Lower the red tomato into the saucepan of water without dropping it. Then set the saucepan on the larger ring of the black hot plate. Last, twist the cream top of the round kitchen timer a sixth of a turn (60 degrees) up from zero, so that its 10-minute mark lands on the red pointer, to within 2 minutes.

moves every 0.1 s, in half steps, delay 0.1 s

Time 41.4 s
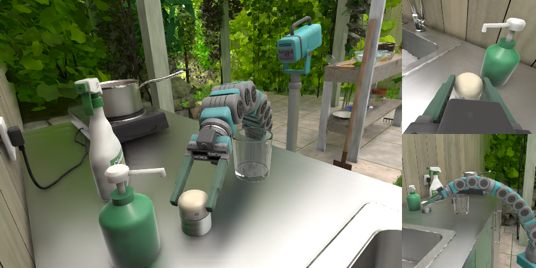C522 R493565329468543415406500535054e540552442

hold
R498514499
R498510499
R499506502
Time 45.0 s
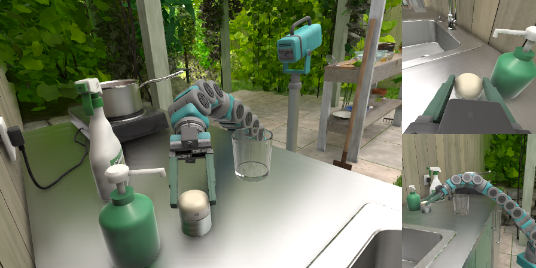C522 R494564329502543410400500498054e521557441

R498522496
R498522496503508499500
R496522495503514499500
R498522496504516500500
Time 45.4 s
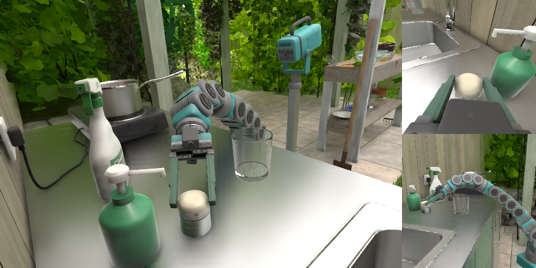C522 R494564329498542409400500502054e522556442

R498522496504518500500
R498522496505518499500
R498522496505518499500
R498522496505520499500
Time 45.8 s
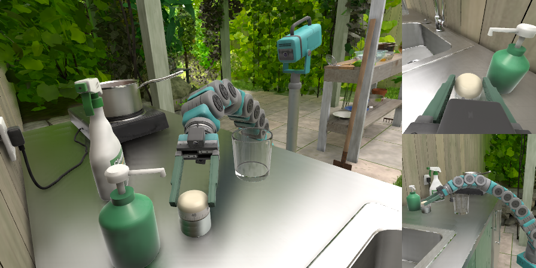C522 R494564329487542410401500515054e529553444

R498522496505520499500
R498522496505518499500
R498522496505518499500
R498522496505516499500
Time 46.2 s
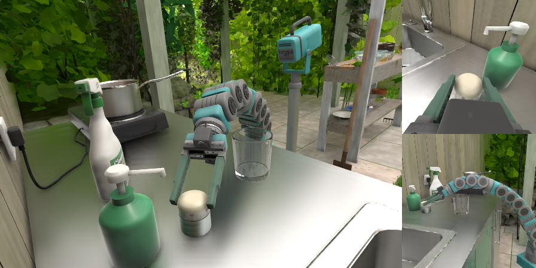C522 R493564329473542413405500530054e538551443

R498522496505512499500
hold
hold
R497518498
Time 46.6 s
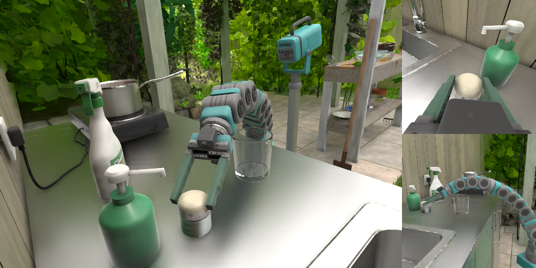C522 R493564329468542415406500535054e541551442

R498514499
R498510499
R498508499504502498517
R499506502
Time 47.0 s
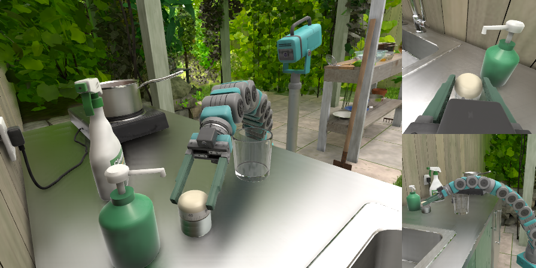C522 R493564329468542415406500535054e540551442

hold
hold
hold
R501496503
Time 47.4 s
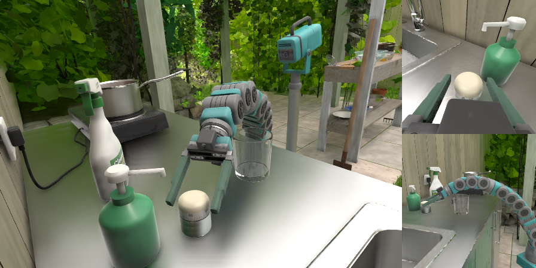C522 R493565329468543416407500536071e540552442

R500498500500498500500
R500498500500492500500
R502496501500486500500
R501494503500478500500
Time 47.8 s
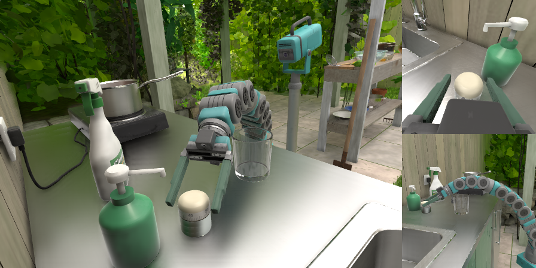C522 R493565329471544415405500532071e539552442

R503496502500470500500
R503498502500466500500
R503500502500466500500
R502502501500472500500
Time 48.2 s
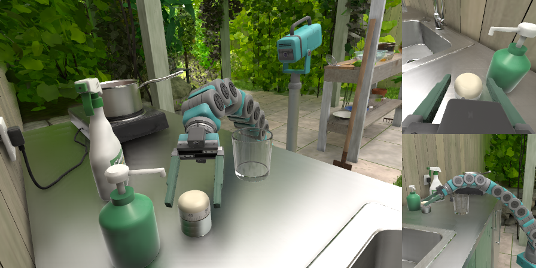C522 R494565329491544411401500510071e529553443

R502500501500480500500
hold
hold
R502496501
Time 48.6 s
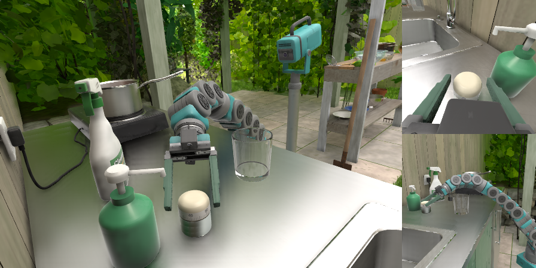C522 R494565329501544410400500498071e521557442

hold
hold
hold
R502498504
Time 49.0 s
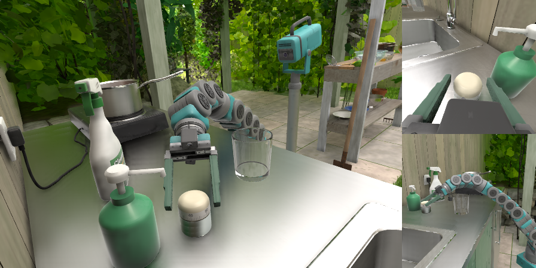C522 R494565329501544410400500498071e521557441

R502496504
hold
R501498503
hold
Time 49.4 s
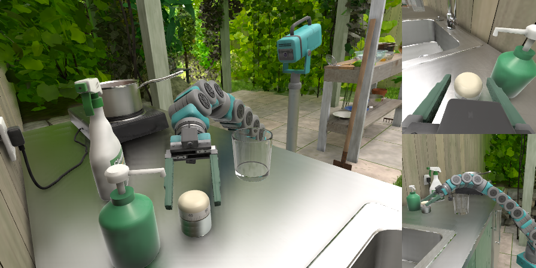C522 R494565329501544410400500499071e521556442

hold
R501498503500500500460
R501498503500500500460
R502496501500500500460
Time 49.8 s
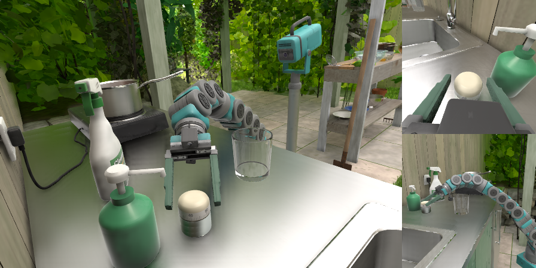C522 R494565330501544410400500499071e521556442

R502496501500500500460
R499498502500500500460
R501498503500498500490
R502502501500500500490
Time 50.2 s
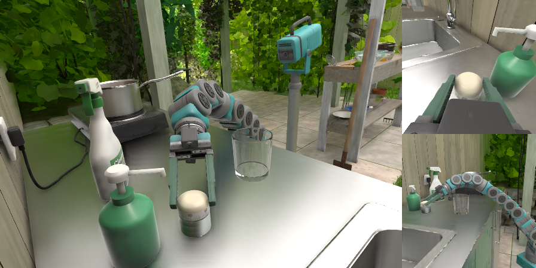C522 R494565329501544410400500498054e521556442

R501506498500500500490
R501510498
R500516496
R500518496500504500500
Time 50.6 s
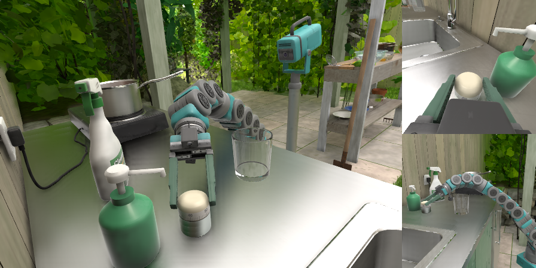C522 R494565330502543410400500498054e521557442

R499518495500508500500
R499518495503512499500
R499518497503516499500
R499518497504518500500
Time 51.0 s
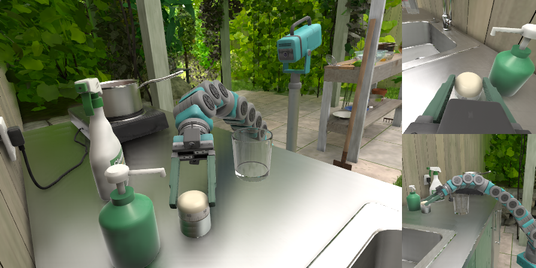C522 R494565329495542409400500505054e524555443

R499518497504520500500
R498518496505520499500
R499518497505518499500
R499518497505518499500
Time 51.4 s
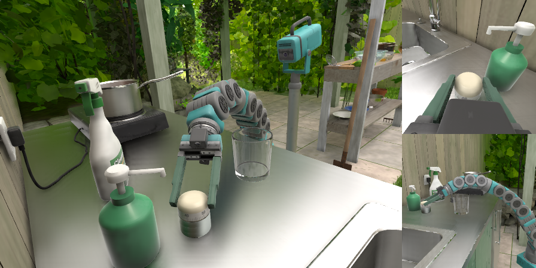C522 R493565329482542411402500520054e532552444

R498518496505520499500
R498518496504518498500
R497518498504516498500
R498518499504512498500
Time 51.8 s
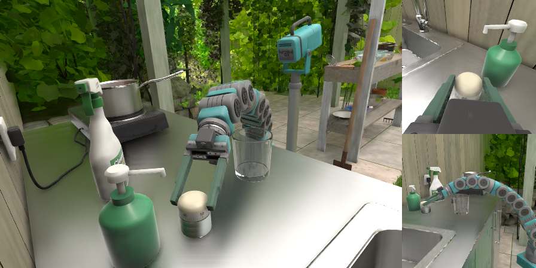C522 R493565329470542414406500533054e539551443

hold
hold
R498514499
R500510500
